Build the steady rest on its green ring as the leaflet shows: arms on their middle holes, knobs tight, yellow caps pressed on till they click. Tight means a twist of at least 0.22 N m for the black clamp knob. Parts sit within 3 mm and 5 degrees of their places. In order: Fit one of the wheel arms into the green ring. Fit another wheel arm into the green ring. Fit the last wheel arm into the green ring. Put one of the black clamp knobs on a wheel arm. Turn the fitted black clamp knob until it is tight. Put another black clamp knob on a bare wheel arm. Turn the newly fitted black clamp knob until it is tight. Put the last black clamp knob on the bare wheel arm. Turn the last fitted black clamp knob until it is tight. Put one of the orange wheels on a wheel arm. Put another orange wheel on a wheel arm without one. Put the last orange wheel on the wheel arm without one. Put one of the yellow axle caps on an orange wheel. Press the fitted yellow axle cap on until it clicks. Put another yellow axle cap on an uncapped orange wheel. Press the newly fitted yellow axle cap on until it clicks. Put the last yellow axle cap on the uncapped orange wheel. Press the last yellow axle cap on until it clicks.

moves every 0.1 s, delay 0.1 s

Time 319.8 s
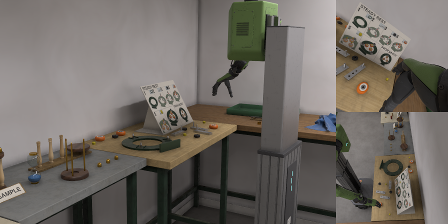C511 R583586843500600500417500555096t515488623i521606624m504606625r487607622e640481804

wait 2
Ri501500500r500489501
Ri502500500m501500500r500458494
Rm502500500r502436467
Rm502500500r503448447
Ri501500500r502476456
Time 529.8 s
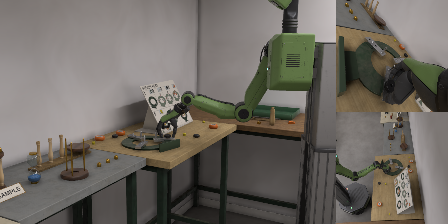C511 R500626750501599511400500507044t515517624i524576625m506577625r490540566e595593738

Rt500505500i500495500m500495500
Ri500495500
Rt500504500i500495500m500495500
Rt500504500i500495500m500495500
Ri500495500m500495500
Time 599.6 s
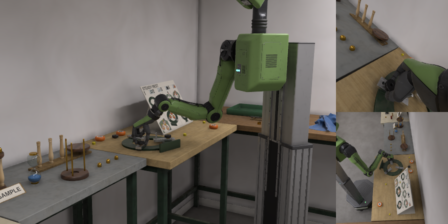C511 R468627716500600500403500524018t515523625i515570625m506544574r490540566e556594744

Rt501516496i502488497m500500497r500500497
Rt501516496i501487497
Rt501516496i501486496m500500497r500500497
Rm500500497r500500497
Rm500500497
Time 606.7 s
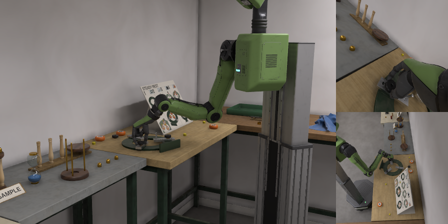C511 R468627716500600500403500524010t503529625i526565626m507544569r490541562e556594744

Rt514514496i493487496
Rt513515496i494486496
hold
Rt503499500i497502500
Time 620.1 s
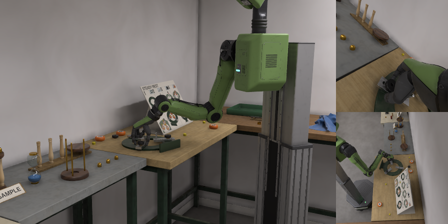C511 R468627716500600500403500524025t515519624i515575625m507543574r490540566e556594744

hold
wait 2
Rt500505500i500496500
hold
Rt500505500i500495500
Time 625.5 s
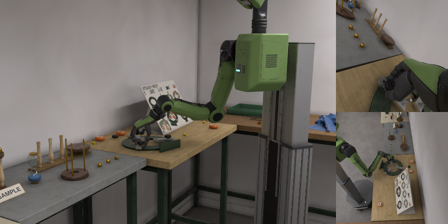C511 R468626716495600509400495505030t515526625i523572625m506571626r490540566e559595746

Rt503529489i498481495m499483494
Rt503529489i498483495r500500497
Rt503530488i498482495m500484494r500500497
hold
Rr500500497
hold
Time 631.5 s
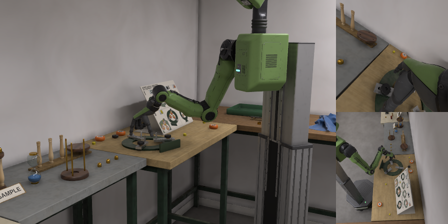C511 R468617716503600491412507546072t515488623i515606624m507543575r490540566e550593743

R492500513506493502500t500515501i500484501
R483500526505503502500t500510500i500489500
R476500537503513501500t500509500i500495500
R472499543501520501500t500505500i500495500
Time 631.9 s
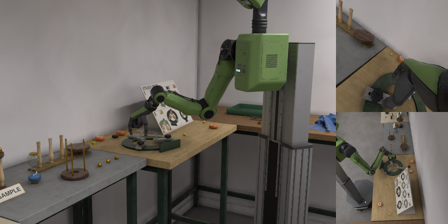C511 R463617724500600499411501545043t515506625i515585626m506543574r490540566e549591747

R471499546501523500500t500504500i500496500
R471498547501522500500
R471498547501520501500t500502500
R471499547500518501500t500503500
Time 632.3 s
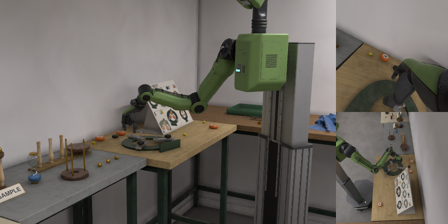C511 R450617744501600500429501571036t515511625i515580626m506543574r490540566e538584751

R471499547501515500500
R471498547501512500500t500501500i500497500
R474498543501508501500t500507499i500491499m500500498r500500499
R480499534501504501500t500502500i500497500m499500500r500500501
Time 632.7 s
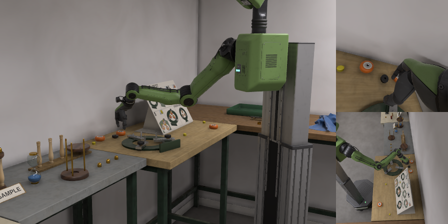C511 R437617763501600499446501584033t515513625i515578626m506544574r490540566e526575751

R488499522t500500499i500503500
R496499509t500497500m500500501r500500501
R500499502t500498500
hold
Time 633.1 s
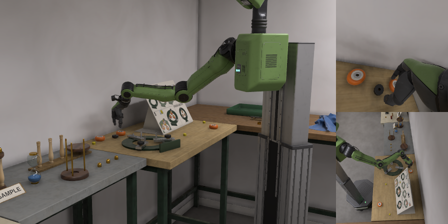C511 R432616771500600500448500585032t515514624i515579625m506543574r490540566e520570751

hold
hold
R500501500e500503500
hold
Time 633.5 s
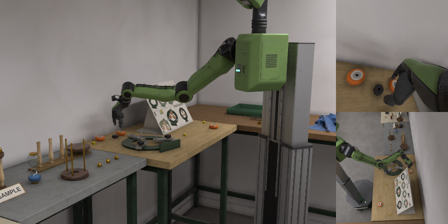C511 R433616771500600500448500585032t515514624i515579625m506543574r490540566e521570752

hold
hold
hold
R497509498500497500500
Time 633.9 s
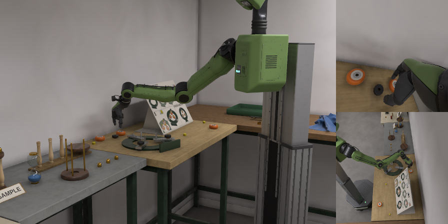C511 R433617771500600500448500585032t515514624i515579625m506543574r490540566e521571752

R493518496500493500500
R492527496500490500500
R494532497500490500500
R498527498500493500500
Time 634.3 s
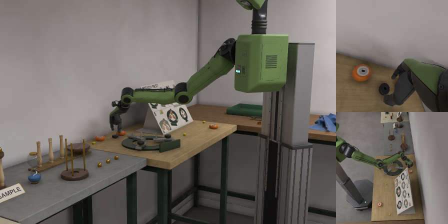C511 R430626770500600500438500579032t515514624i515580625m506543574r490540566e520571749

R500516499500496501500
R501507499500498501500
hold
R500500500
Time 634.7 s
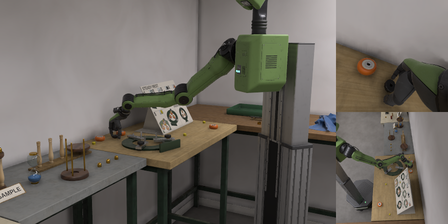C511 R430632770500600500434500575032t515514624i515580625m506543574r490540566e520573748

hold
R500500500t500505500i500496500
Rt500506500i500495500
Ri500495500
Rt500504500i500495500
Rt500504500i500495500
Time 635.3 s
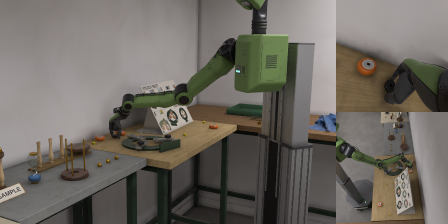C511 R430632770500600500434500575026t515518624i515576625m506543574r490540566e520573748

Rt500504500i500495500
Rt500504500i500495500
Rt500504500i500495500
Rt500501500i500499500
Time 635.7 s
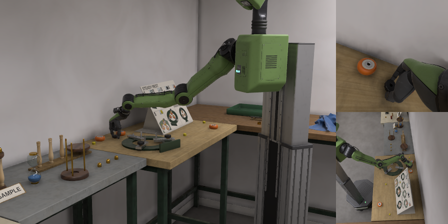C511 R430632770500600500434500575019t515523625i515570626m506543574r490540566e520573748

Rt500504499i500495499m500500499r500500499
Rt501509498i501490498m500500497r500500497
Rt501513497i501487497
Rm500500497r500500497
Rt501514497i502486496m500500497r500500497
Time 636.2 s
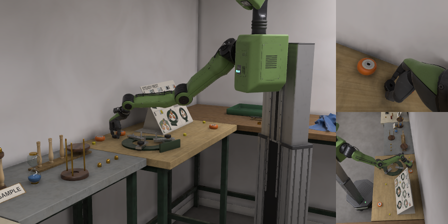C511 R430632770500600500434500575017t515524624i515568626m506544572r490540564e520573748

Rt501514497m500500497
Rt501515497m500500497r500500497
Ri502486496m500500497r500500497
Rm500500497
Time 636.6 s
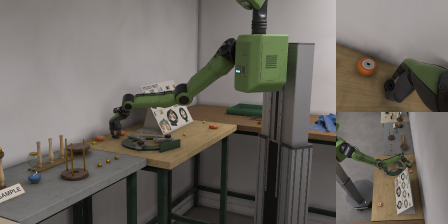C511 R430632770500600500434500575016t515524624i515567625m507544568r490540561e520573748

Rt501515496m500500497r500501497
Rm500500497
R500497500
R500487500500503500500m500501498r500501499
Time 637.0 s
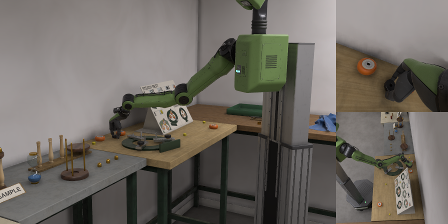C511 R430632770500600500434500575016t515525624i515568625m507544565r490541557e520573748

R501476500500506500500
R507467498500509500500
R516465496500513499500r500501499
R530476492500516499500
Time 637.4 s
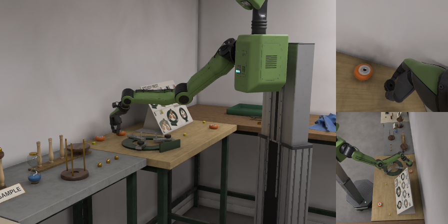C511 R431623769500600500441500580016t515525624i515568625m507545563r490542556e521572750

R542491489500518500500
R548499488500520500500
R547499488500520499500
R539499490500518499500
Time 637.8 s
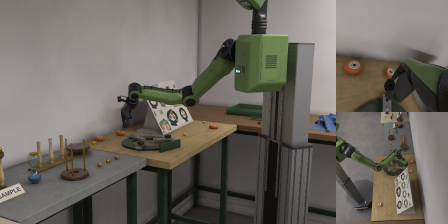C511 R447617765499600500463500593016t515525624i515568625m507545563r490543556e530577756

R529500492500514499500
R516501495500508499500
hold
hold
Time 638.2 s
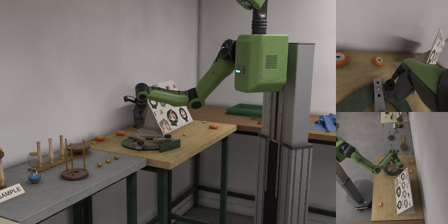C511 R460616762499600500483500598016t515525624i515568625m507545563r490543556e535579758

hold
R497503499500496499500
R493506499500492500500
R490509499500489500500
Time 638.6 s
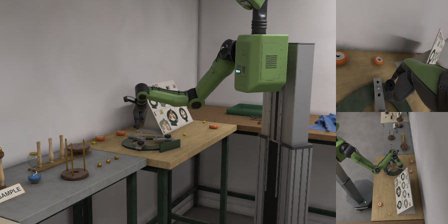C511 R459617762500600500481500598016t515525624i515568625m507545563r490543556e535580757

R489512499500488500500
R493511499500491500500
R497508499500495500500
hold
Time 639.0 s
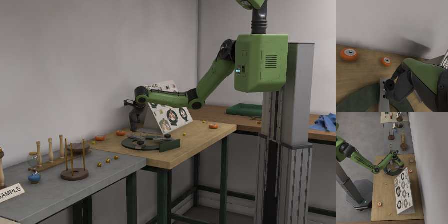C511 R455621762501600500466500594016t515525624i515568625m507545563r490543556e536580757

R500501499500499501500
hold
hold
hold
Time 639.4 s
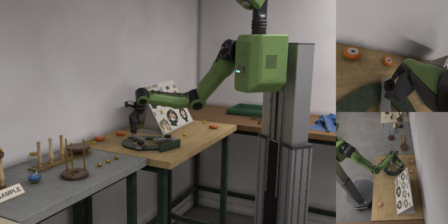C511 R455623762500600500464500593016t515525624i515568625m507545563r490543556e537581757

R500502500500499500500
R500504500500498500500
R500505500500498500500
R500506500500498500500
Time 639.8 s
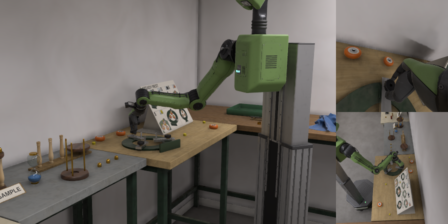C511 R455624762500600500462500593016t515525624i515568625m507545563r490543556e537581757

R500506500500498500500
R500505500
R500501500500499500500
hold
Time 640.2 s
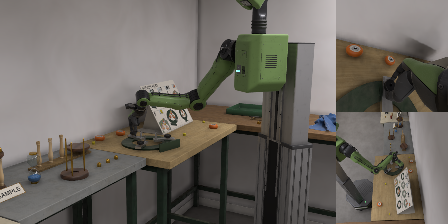C511 R455625762500600500460500592017t515524624i515567625m507545563r490543556e538581757

hold
Rt501510498i501490498m500500501r500500501
Rt500497500i500503500m500500502r500499502
Rt499495500i501505500m500500503
Rt493497500i507503500r500499502
Rt486502500i513499500m500500502r500500502
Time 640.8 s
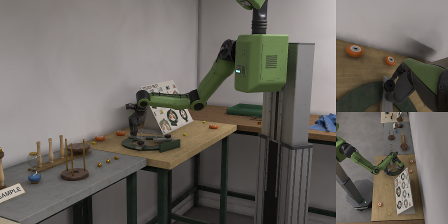C511 R455625762500600500460500592022t515521624i516570625m507545565r490542557e538581757

R500500500t483507500i517493500m500500502r500500502
Rt487510500i512491500r500500502
Rt496511500i504490499m500500502
Rt506513500i495487498
